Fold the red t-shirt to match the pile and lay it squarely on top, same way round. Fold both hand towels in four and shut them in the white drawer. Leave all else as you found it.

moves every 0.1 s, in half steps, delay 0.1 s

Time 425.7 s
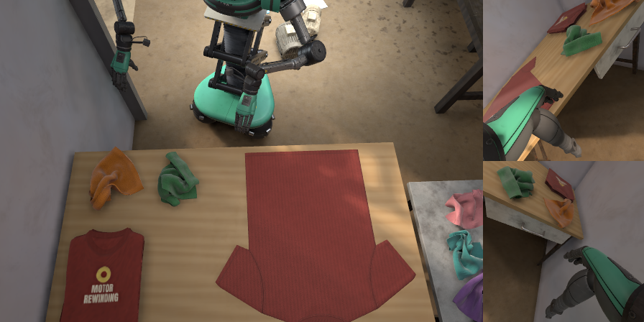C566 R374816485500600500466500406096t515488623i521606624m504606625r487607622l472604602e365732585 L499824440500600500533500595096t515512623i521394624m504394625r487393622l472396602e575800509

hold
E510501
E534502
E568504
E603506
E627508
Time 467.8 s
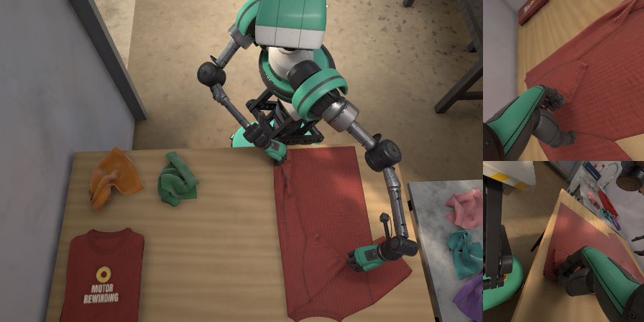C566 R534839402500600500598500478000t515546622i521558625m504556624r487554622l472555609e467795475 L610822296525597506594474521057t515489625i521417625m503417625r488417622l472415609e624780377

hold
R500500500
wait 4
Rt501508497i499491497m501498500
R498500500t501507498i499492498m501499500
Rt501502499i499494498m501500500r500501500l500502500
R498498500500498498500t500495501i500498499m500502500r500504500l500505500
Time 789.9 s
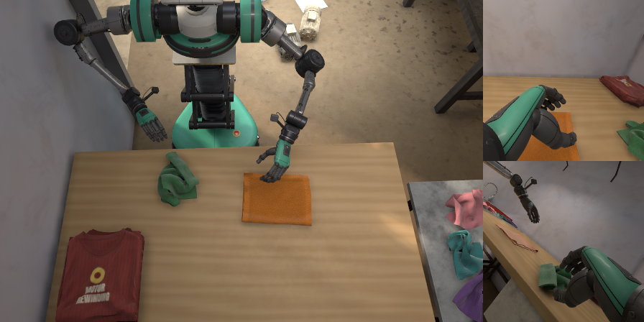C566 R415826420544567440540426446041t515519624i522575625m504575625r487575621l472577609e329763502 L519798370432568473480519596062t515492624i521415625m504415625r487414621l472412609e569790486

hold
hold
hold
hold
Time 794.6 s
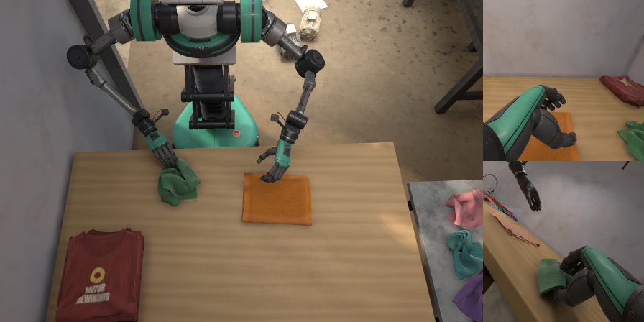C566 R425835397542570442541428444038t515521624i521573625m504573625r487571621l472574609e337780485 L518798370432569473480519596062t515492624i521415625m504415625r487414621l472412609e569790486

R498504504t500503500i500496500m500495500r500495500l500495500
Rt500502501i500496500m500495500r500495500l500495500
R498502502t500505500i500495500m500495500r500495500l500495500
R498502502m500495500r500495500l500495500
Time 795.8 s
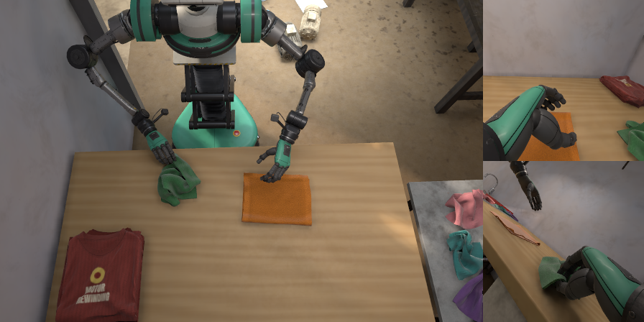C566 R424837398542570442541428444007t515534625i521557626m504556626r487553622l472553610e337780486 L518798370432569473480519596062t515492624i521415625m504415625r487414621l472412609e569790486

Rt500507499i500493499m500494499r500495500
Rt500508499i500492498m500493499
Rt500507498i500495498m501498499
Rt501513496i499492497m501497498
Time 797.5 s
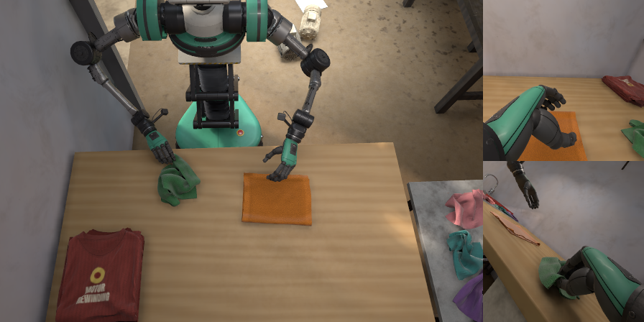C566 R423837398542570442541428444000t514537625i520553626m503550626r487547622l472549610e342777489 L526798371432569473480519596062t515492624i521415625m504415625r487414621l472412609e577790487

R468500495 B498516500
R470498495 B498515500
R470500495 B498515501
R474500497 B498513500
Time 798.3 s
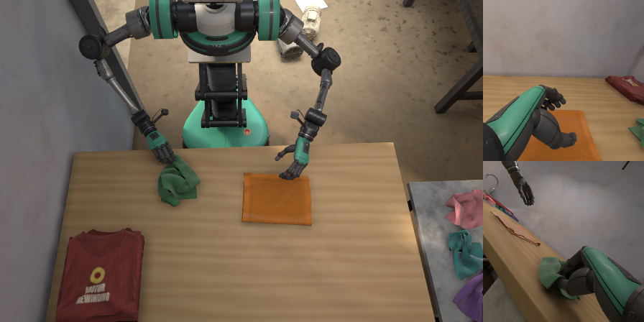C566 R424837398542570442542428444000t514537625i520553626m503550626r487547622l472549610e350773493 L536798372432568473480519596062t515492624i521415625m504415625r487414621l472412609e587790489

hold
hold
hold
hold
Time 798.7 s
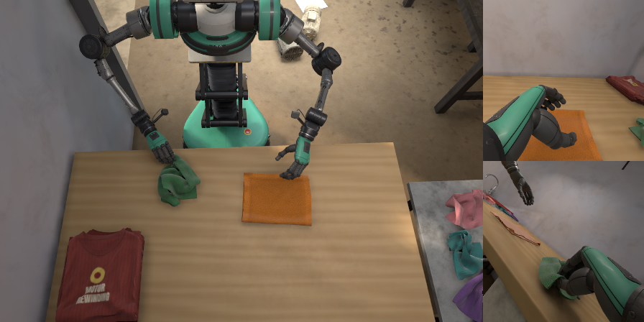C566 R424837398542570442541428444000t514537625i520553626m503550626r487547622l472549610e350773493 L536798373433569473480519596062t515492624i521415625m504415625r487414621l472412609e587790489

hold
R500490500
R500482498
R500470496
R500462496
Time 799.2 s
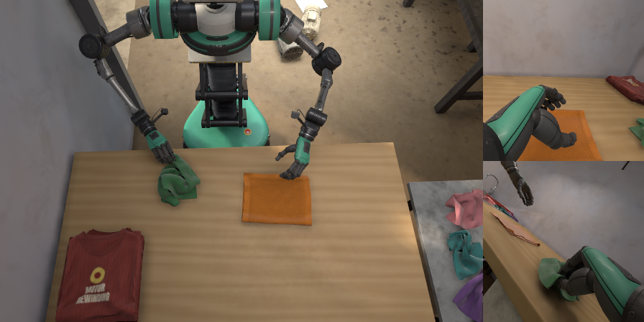C566 R424835398542570442541428444000t514537625i520553626m503550626r487547622l472549610e350772493 L536798373433569473480519596062t515492624i521415625m504415625r487414621l472412609e587790489

R500458496500502500500
R500456494500504500500
R500458492502506502500
R502458488504506502500
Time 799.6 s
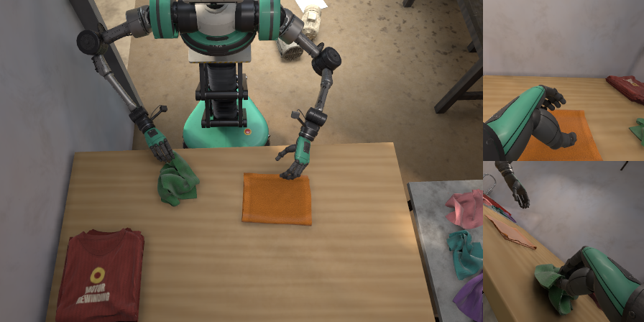C566 R424826397541570442540429443000t514537625i520553626m503550626r487547622l472549610e349769495 L536798373432569473480519596062t515492624i521415625m504415625r487414621l472412609e587790489

R502458488504506502500
R502458488502506502500
R502458488502506502500
R504460486502506502500
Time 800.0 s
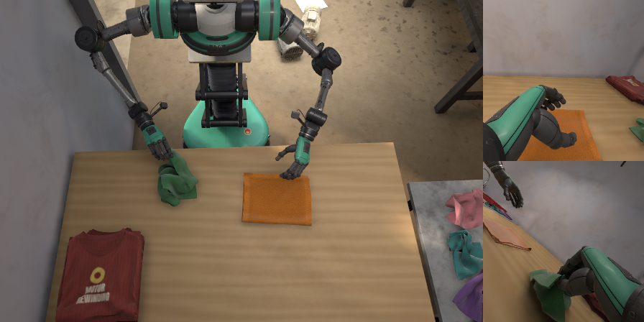C566 R424818394537572441539431440000t514537625i520553626m503550626r487547622l472549610e348767496 L536798373432569473480519596062t515492624i521415625m504415625r487414621l472412609e587790489

R504460486504506502500
R502460486
R502460486502504500500
R502462488502506502500
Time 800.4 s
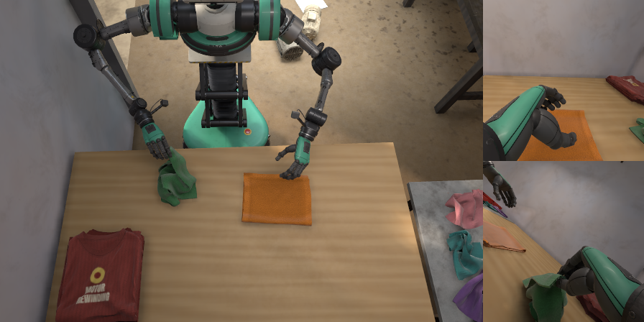C566 R425809391535573442538432437000t514537625i520553626m503550626r487547622l472549610e348764495 L536798373433569473480519596062t515492624i521415625m504415625r487414621l472412609e587790489

R502468490
R500476492
R500488496502502500500
hold
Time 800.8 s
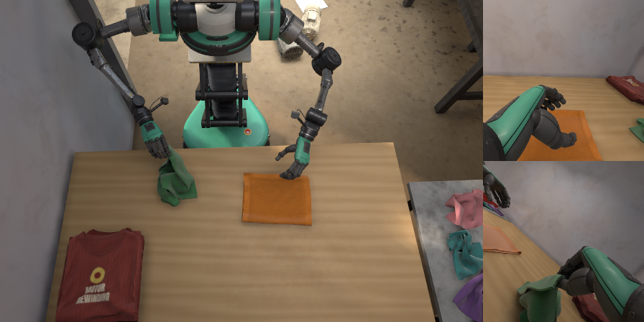C566 R425805389533574441537433436000t514537625i520553626m503550626r487547622l472549610e348762494 L536798373433569473480519596062t515492624i521415625m504415625r487414621l472412609e587790489

R500498500
hold
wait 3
R502488498
R504476496500502500500
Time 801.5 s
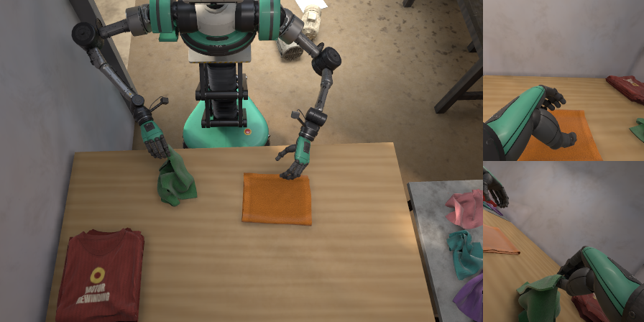C566 R425804389532575442536433435000t514537625i520553626m503550626r487547622l472549610e348762494 L536798373433569473480519596062t515492624i521415625m504415625r487414621l472412609e587790489

R510462496500504500500
R512454496502506502500
R516448496502506502500
R518448496502506502500
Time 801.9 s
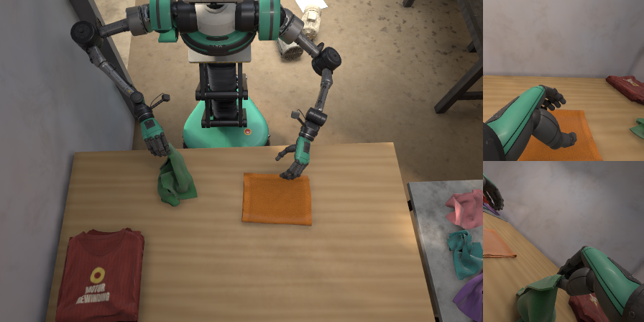C566 R427795387530575441534434433000t514537625i520553626m503550626r487547622l472549610e348759493 L536798373433569473480519596062t515492624i521415625m504415625r487414621l472412609e587790489

R518450496502506500500
R520448498502506500500
R522448498502506500500
R524448501502506502500i500488496
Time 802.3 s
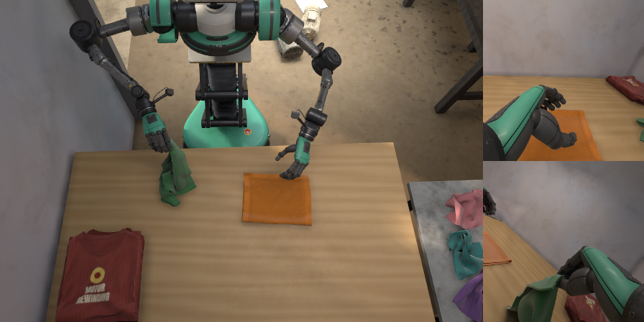C566 R431785387527576441531435431000t514537625i520553626m503550626r487547622l472549610e349757490 L536798373433569473480519596062t515492624i521415625m504415625r487414621l472412609e587790489

R524450501500506502500e506480480
R524450503500508500500
R526450505500510500500
R528452505500510500500
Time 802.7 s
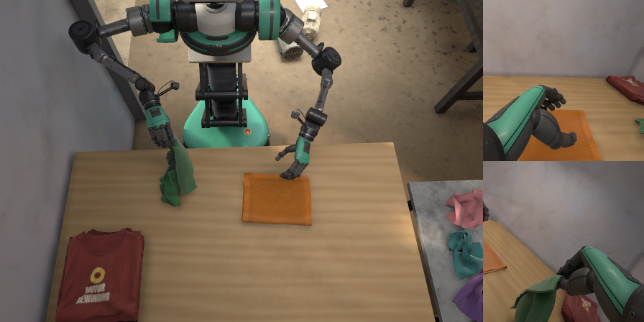C566 R436775387524576440528436429000t514537625i522551626m503550626r487547622l472549610e350753486 L536798373433569473480519596062t515492624i521415625m504415625r487414621l472412609e587790489

R530454505500510500500
R532456505500510500500
R532456507500510500500
R532456507500510500500
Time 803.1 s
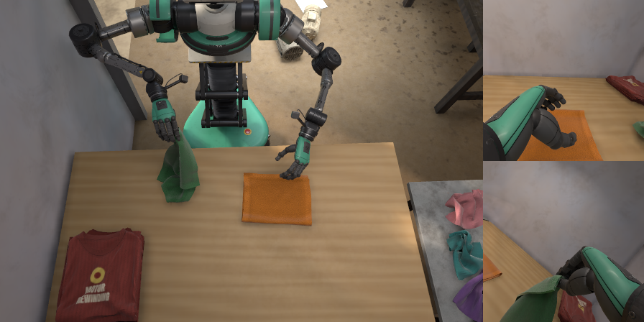C566 R443766388519577439522436427000t514537625i522551626m503550626r487547622l472549610e353751479 L536798373433569473480519596062t515492624i521415625m504415625r487414621l472412609e587790489

R534456507500510500500
R536458507500508502500e525474463
R530466507498508502500e521474470
R522476506
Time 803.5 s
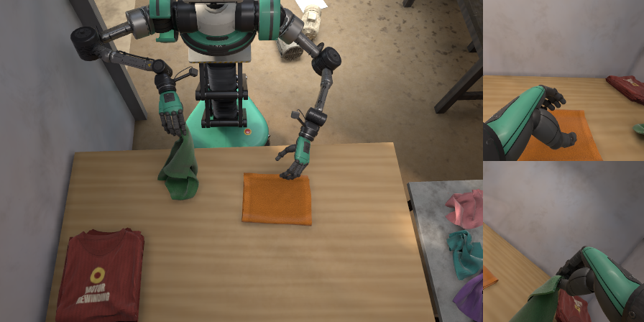C566 R448759389515576437519436426000t514537625i522551626m503550626r487547622l472549610e358746472 L536798373433569473480519596062t515492624i521415625m504415625r487414621l472412609e587790489

R512486504
hold
hold
hold
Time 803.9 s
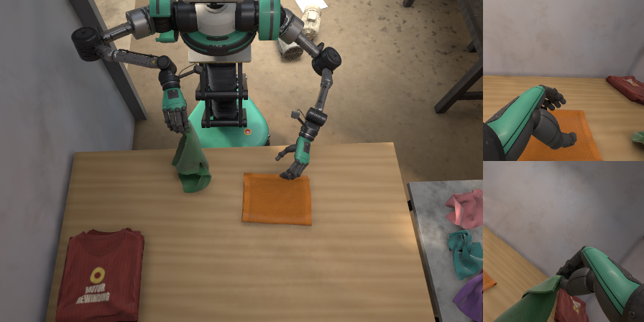C566 R450757389515576437518435426000t514537625i522551626m503550626r487547622l472549610e359745471 L536798373433569473480519596062t515492624i521415625m504415625r487414621l472412609e587790489

hold
hold
hold
hold
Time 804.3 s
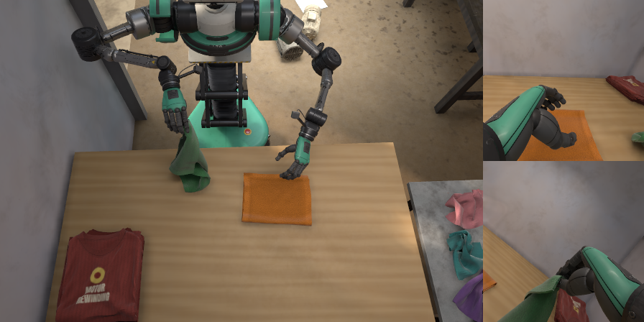C566 R450757389515576437518435426000t514537625i522551626m503550626r487547622l472549610e359745471 L536798373433569473480519596062t515492624i521415625m504415625r487414621l472412609e587790489

hold
hold
hold
hold
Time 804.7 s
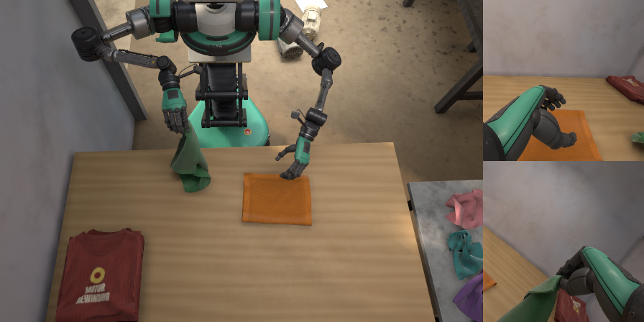C566 R450757389515576437518435426000t514537625i522551626m503550626r487547622l472549610e359745471 L536798373433569473480519596062t515492624i521415625m504415625r487414621l472412609e587790489

hold
hold
hold
hold
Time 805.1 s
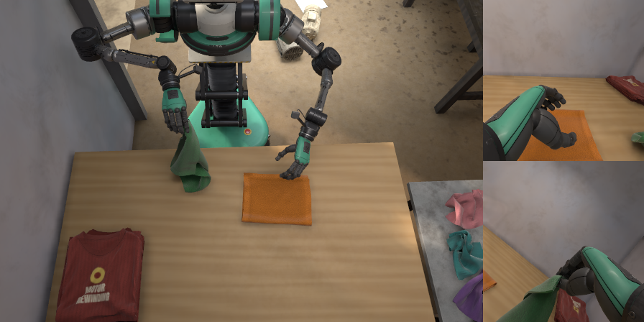C566 R450757389515576437518435426000t514537625i522551626m503550626r487547622l472549610e359745471 L536798373433569473480519596062t515492624i521415625m504415625r487414621l472412609e587790489

hold
hold
hold
hold
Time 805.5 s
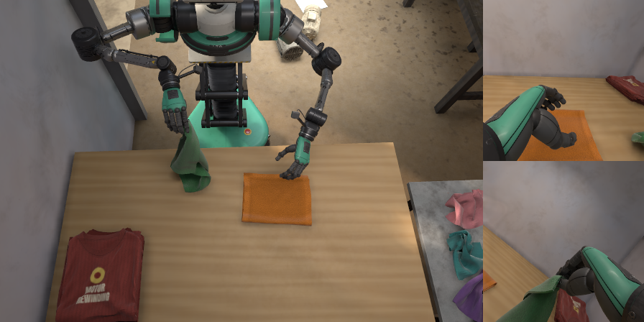C566 R450757389515576437518435426000t514537625i522551626m503550626r487547622l472549610e359745471 L536798373433569473480519596062t515492624i521415625m504415625r487414621l472412609e587790489

hold
hold
hold
hold
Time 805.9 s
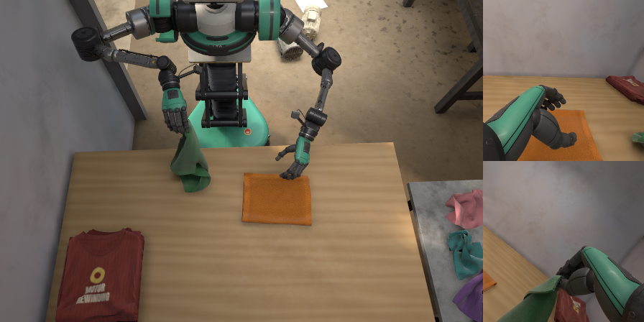C566 R450757389515576437518435426000t514537625i522551626m503550626r487547622l472549610e359745471 L536798373433569473480519596062t515492624i521415625m504415625r487414621l472412609e587790489

hold
hold
hold
hold
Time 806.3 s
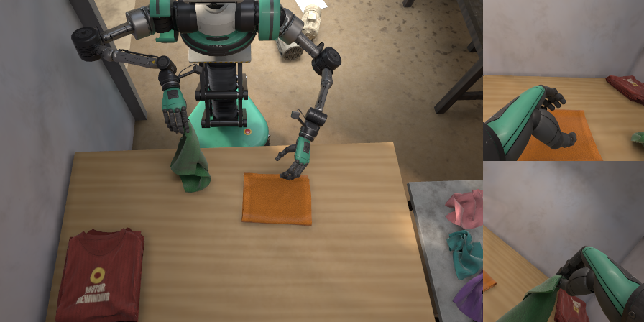C566 R450757389515576437518435426000t514537625i522551626m503550626r487547622l472549610e359745471 L536798373433569473480519596062t515492624i521415625m504415625r487414621l472412609e587790489

hold
hold
hold
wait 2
L484504496502504502500
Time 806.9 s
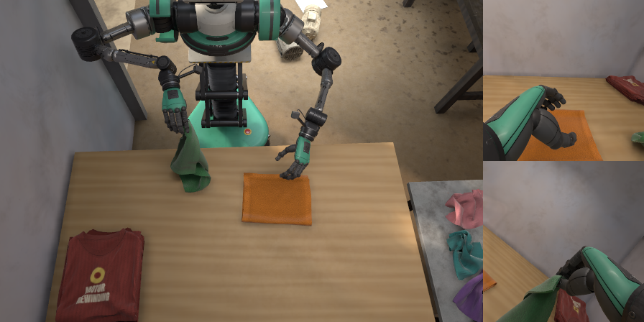C566 R450757389515576437518435426000t514537625i522551626m503550626r487547622l472549610e359745471 L536798373433569473480519596062t515492624i521415625m504415625r487414621l472412609e587790489

L464510491504508506500t500498500i500501500r500502500l500502500
L438520485506512510500i500502500m500502500l500500499
L422526480508516512500t500497500i500503500m500503500r500503500l500501500
L412526478508518514500t500496500m500501500l500501500
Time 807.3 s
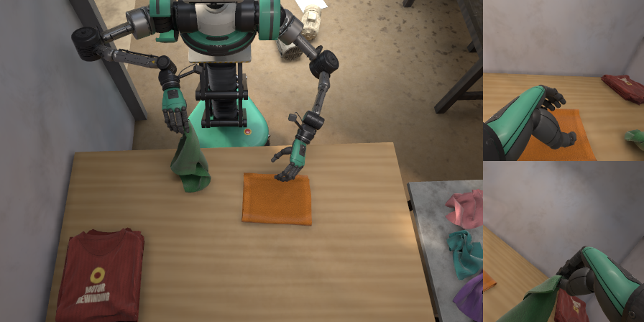C566 R450757389515576437518435426000t514537625i522551626m503550626r487547622l472549610e359745471 L527801371428566479485515598059t515490624i521416625m504416625r487416621l472413609e581794483

L412526478508518514500t500491500i500504500m500502500r500502500l500503500
L412528478508518514500t500499500i500501500m500501500
L412528478508518514500t500496500i500503500m500503500r500502500l500503500
L412528478508518514500t500502500i500501500m500503500
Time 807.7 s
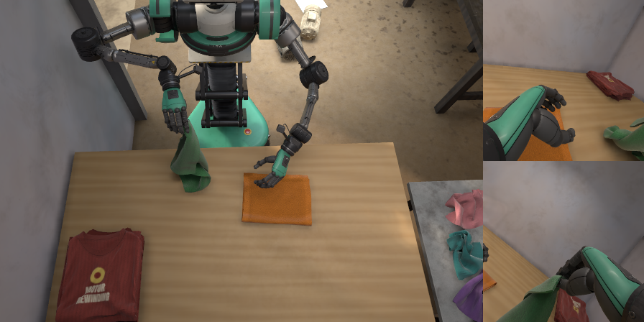C566 R450757389515576437518435426000t514537625i522551626m503550626r487547622l472549610e359745471 L509806367420559493497508600051t515485624i521419625m504418625r487418621l472416609e569798473

L412526476508518512500t500500501i500502500r500503500l500502500
L412528476510518512500t500498500m500501500
L414526478508516512500t501492499i500504500m500501500r500502500l500501500
L430522483506514512500t500499500i500501500l500501500
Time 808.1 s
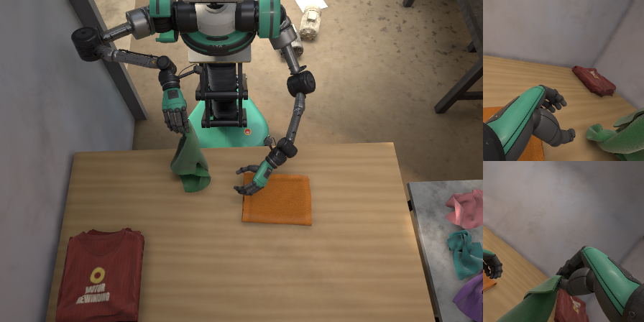C566 R450757389515576437518435426000t514537625i522551626m503550626r487547622l472549610e359745471 L492812363415552507510502600047t515483624i521421625m504420625r487421621l472419609e555798464

L448516487504510508500t500502500m500502500
L474508491
L490502498502502502500t500502500
hold
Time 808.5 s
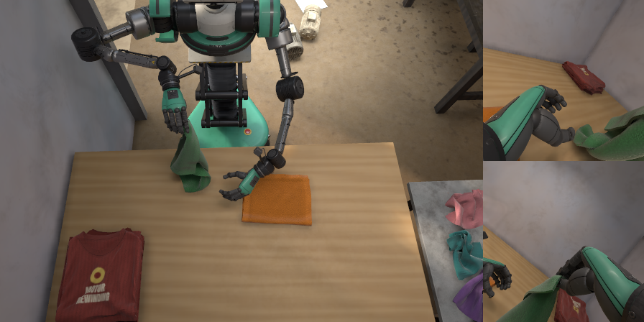C566 R450757389515576437518435426000t514537625i522551626m503550626r487547622l472549610e359745471 L482815361413547514516500599046t515484624i521422625m504422625r487421621l472420609e548797460

hold
hold
hold
L494498504500502502500t500499500r500501500
L488496508500504504500i500501500m500501500r500502500l500502500
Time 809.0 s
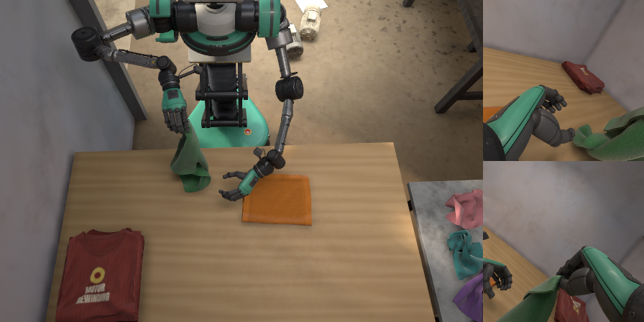C566 R450757389515576437518435426000t514537625i522551626m503550626r487547622l472549610e359745471 L482815361413547514516500599046t515484624i521422625m504422625r487422621l472420609e548797460

L476494513502510506500t500496500i500502500
L470492517502512508500t500499500m500502500r500502500
L464490521502514508500t500497500
L466492521502514508500t500493499i500503500m500503500l500502500
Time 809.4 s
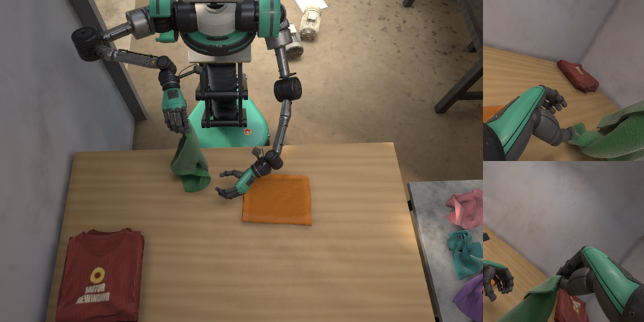C566 R450757389515576437518435426000t514537625i522551626m503550626r487547622l472549610e359745471 L477813364412542520522500597043t515481624i521424625m504424625r487424622l472421609e545798459

L464490521502516510500t500499500i500501500m500501500r500501500
L466490519502516510500t500496500i500503500m500502500r500501500
L472492515502512508500t500503500i500501500m500501500
L480494512502508506500
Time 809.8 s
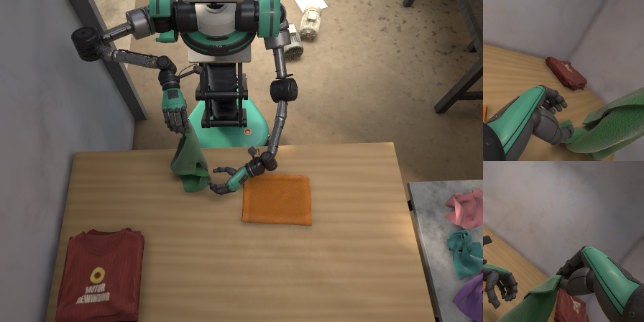C566 R450757389515576437518435426000t514537625i522551626m503550626r487547622l472549610e359745471 L470811368412536530533500595036t515477624i521427625m504426625r487425622l472423609e540797458

L490498508t500503500i500499500m500499500
L496498504
hold
hold
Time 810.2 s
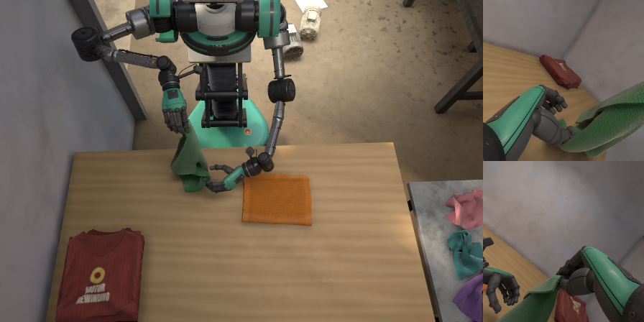C566 R450757389515576437518435426000t514537625i522551626m503550626r487547622l472549610e359745471 L468811369412534533535500594039t515480624i521426625m504426625r487425622l472423609e540797458

L494502502
L486502504
L476504505500502500500
L472506505
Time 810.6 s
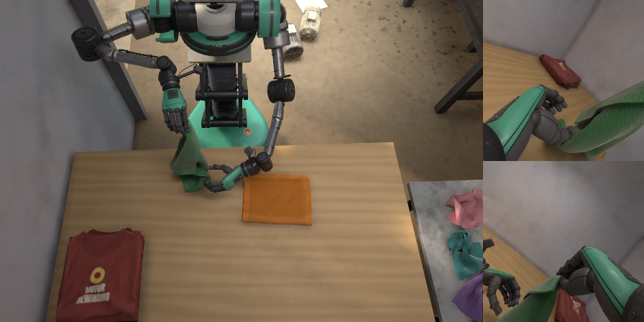C566 R450757389515576437518435426000t514537625i522551626m503550626r487547622l472549610e359745471 L466811370412534533535500594039t515480624i521426625m504426625r487425622l472423609e538798458

L468508505
L468508507
L468508505
L468508505
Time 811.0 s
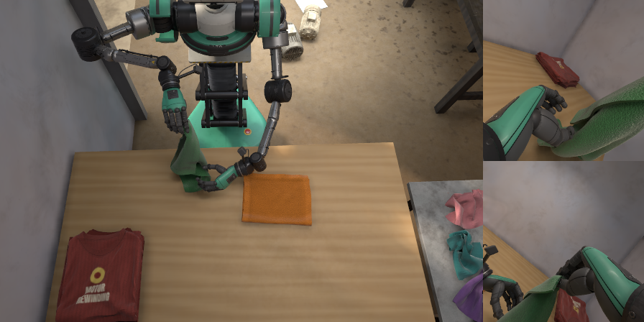C566 R450757389515576437518435426000t514537625i522551626m503550626r487547622l472549610e359745471 L459813371412534533536500593039t515480624i521426625m504425625r487425622l472423609e535798458

L466508505e488498496
L468506505
L476504501
L482504502
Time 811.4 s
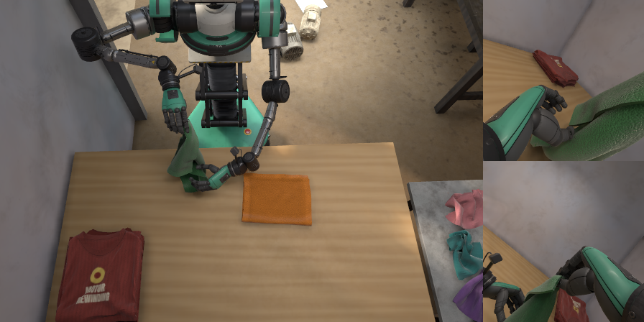C566 R450757389515576437518435426000t514537625i522551626m503550626r487547622l472549610e359745471 L453815372412534533536500593039t515480624i521426625m504425625r487425622l472423609e533798457

L490504502
hold
hold
L500498500
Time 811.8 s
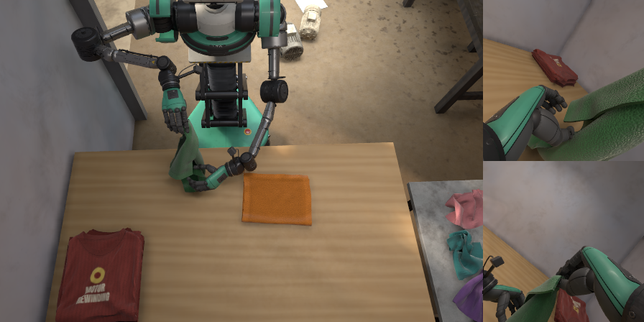C566 R450757389515576437518435426000t514537625i522551626m503550626r487547622l472549610e359745471 L452815372412535533536500593039t515480624i521426625m504425625r487425622l472423609e532798457

hold
hold
hold
hold
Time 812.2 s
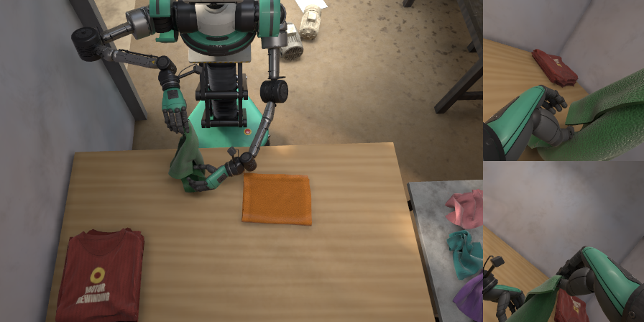C566 R450757389515576437518435426000t514537625i522551626m503550626r487547622l472549610e359745471 L452815372412535533536500593039t515480624i521426625m504425625r487425622l472423609e532798457

hold
hold
hold
hold
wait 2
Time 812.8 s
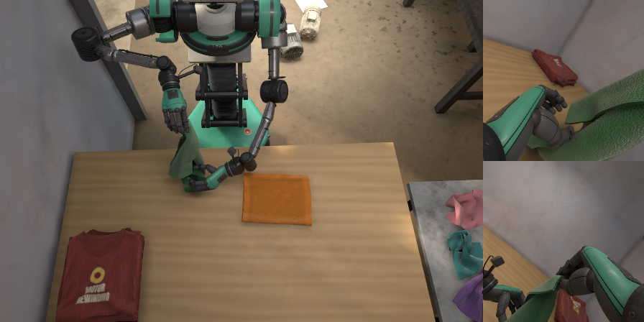C566 R450757389515576437518435426000t514537625i522551626m503550626r487547622l472549610e359745471 L452815372412535533536500593039t515480624i521426625m504425625r487425622l472423609e532798457

hold
L500502504
L498506506t500501500i500499500l500499500
L492512510
L488512512m500499500r500499500
